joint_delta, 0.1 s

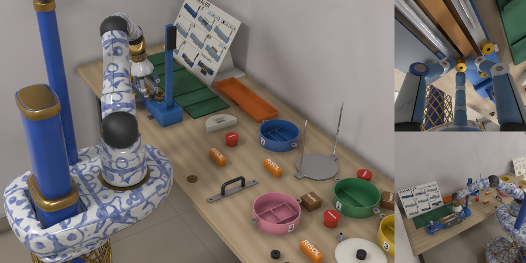R joints -67 51 -12 74 0 59 124, 373 462 75, 12 -13 -98, 42 -89 17, 19, tips 0 -17 145, 16 9 146, -15 9 146. Torso joints 529. Base. Camera -444 -1284 1245, 42 70 -58, 86 -51 0

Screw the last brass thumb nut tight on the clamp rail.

R537496564500442502252501t500499500i500500500m501500500 B500500500
